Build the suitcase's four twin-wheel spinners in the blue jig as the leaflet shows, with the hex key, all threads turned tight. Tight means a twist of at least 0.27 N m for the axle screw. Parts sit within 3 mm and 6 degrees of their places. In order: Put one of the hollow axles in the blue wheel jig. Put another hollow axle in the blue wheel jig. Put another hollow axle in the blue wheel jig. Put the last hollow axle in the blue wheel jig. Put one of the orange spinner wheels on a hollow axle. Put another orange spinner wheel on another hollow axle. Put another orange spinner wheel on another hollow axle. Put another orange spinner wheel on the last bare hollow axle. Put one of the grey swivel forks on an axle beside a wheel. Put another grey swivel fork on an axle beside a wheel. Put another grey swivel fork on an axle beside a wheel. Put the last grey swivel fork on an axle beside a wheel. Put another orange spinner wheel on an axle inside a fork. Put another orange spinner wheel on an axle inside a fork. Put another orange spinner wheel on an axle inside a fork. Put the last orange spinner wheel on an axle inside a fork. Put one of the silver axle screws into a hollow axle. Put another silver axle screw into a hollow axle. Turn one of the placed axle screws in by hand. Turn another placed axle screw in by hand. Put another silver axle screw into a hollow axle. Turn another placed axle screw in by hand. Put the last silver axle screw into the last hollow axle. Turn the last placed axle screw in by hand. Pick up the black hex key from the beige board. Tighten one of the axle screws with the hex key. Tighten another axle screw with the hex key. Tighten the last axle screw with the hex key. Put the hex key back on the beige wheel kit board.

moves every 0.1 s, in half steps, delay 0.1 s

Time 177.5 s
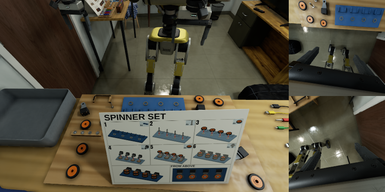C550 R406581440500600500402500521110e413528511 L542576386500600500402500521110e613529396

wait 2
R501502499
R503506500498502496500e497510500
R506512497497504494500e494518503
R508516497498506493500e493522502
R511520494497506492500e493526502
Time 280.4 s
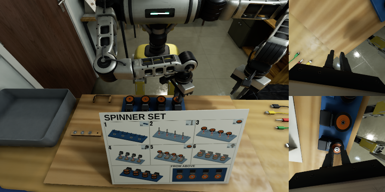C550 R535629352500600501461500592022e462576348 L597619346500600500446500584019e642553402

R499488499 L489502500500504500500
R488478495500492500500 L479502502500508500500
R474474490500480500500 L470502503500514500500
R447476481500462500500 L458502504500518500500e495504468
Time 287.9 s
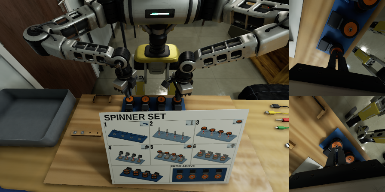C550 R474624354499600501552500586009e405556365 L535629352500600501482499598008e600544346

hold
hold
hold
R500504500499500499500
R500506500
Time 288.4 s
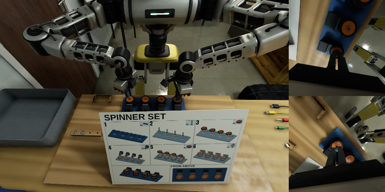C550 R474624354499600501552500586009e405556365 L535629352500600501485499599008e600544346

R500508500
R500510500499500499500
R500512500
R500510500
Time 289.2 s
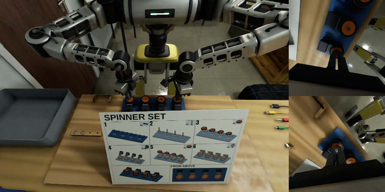C550 R474628354500600500552500586009e405558365 L535629352500600501485499599008e600544346

R500508500
R500500500
hold
hold
hold
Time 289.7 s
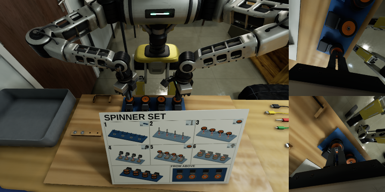C550 R475629354500600500552500586009e405558365 L535629352500600501485499599008e600544346

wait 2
R500500500501532499500 L500500500500466500511
R500500500501566499500 L500500500500430500500
R500500500500592500500 L500500500500404500500
R500500500500606500500 L500500500501390499500
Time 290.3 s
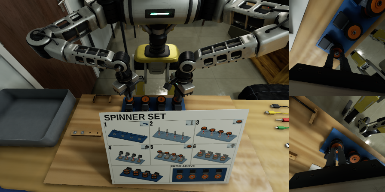C550 R475629354501600500576499565009e404559366 L535629352500600500454500589019e600545346

R500500500500612500500 L500500500501382499500e507510501
R500500500500614500500 L500500500500380500500
R500500500500614500500 L500500500500380500500
R500500500500614500500e500512503 L500500500501380501500
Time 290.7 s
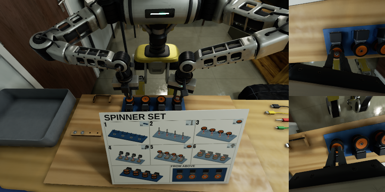C550 R475629354501600499599499489009e404563367 L535629352500600500403500523019e602548347

R500500500500614500500 L500502500500380500500
R500500500500614500500 L500500500501382499500e504510501
R500500500500614500500 L499500501501382499500
R500500500500614500500 L500500500500380500500
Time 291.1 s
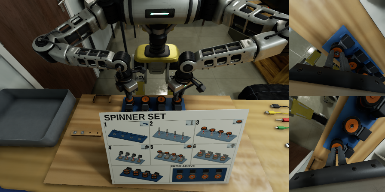C550 R474629354500600499558499419009e404566368 L535629352499600501420500440019e603551347

R500500500500614500500e500512503 L501502501500380500500
R500500500500616500500 L500500500500382500500
R500500500500616500500 L500500500500382500500e503512503
R500500500500614500500 L500500500500380500500
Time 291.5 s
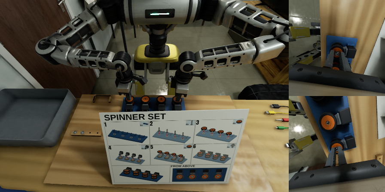C550 R474629354499600500478499402009e404569369 L534629352499600500495500400019e604555348

R500502500500614500500 L500500500501380499500
R500502500500614500500 L500500500501380499500
R500502500500614500500e502514504 L501500499500380500500e505514507
R500500500500614500500 L500500500500382500500
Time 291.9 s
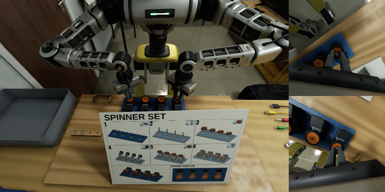C550 R475629354499600500413500451009e404573370 L535629352500600500574500433019e605559349

R500500500500616500500 L500500500500382500500
R500502500500616500500 L500500500501380499500
R500502500499614501500 L500500500501380499500e500516503
R500502500499614501500 L500500500500380500500
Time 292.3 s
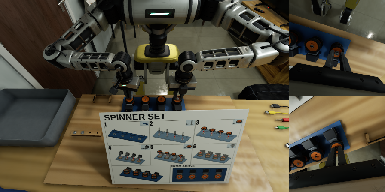C550 R475629354500600501406500533009e405577371 L535629352500600500599500514019e606563350

R500502500500614500500e502514507 L499500499500382500500
R500502500500612500500 L500502500501384499500
R500502500500600500500 L500502500501396499500
R500500500500582500500 L500500500500414500500e502512504
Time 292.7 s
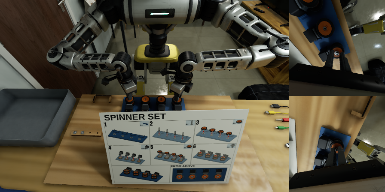C550 R475629354500600500460499592009e405580373 L535629352500600501555499584019e606567351

R500500500500548500500 L500500500500450500500
L500500500500482500500
hold
hold
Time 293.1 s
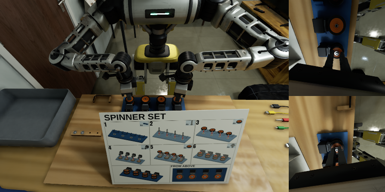C550 R475629354500600500488500599009e406583374 L535629352500600500526500596019e607568352

R500500500500468500510 L500500500500534500489
R500500500500432500500 L500500500500570500500
R499500501500406500500e497480492 L500500500499598501500
R500500500500392500500 L500500500499612501500
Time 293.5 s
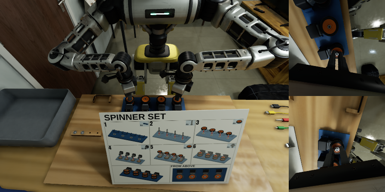C550 R475629354500600500457499590019e406582373 L535629352500600500557500582009e606568351

R499500499500386500500 L500500500499618501497e498474493
R499500499501384501500 L500500500500618500505
R500500500503384500500 L500500500500618500500
R500500500501382499500e500478492 L500500500499620501500
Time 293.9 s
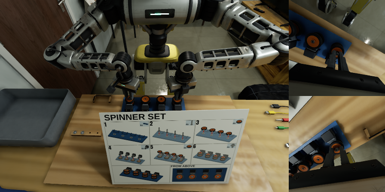C550 R474629354499600501404499528019e405577372 L535629352500600500599500511009e606563350

R500500500500382500500 L500500500499620501500
R500500500500384500500 L500500500499620501500e498478496
R500500500500384500500 L500500500499620501500
R500500500500384500500 L499500501499620501500
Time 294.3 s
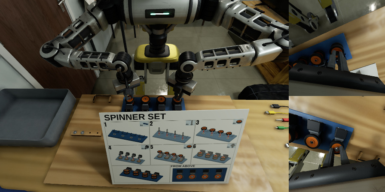C550 R475629354499600500416499446019e405573370 L535629352499600500572501430009e606559349

R500500500500384500500 L499500501500620500500
R500500500501384499500 L500500500500620500500e494480495
R500500500500382500500 L500500500500618500500
R500500500500382500500e500476492 L500500500499618501500
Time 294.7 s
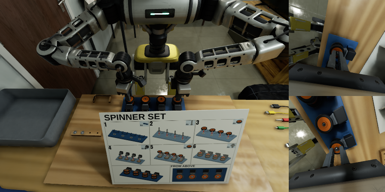C550 R474629354500600500485500401019e404570369 L535629352499600501492501400009e605556348

R500500500500384500500 L500500500499620501500
R500500500500384500500 L500500500500620500500
R500500500500384500500 L500500500500620500500e491482495
R501498499500384500500 L500500500500620500500
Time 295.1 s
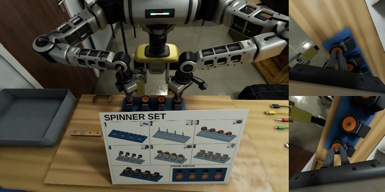C550 R474629354500600500566500424019e404566368 L535629352500600501418500442009e604552348

R500500500500384500500 L500500500499618501500
R500500500500382500500 L500500500499618501500
R500500500500382500500 L500500500500620500500e493480496
R500500500500384500500e504480493 L500500500500620500500
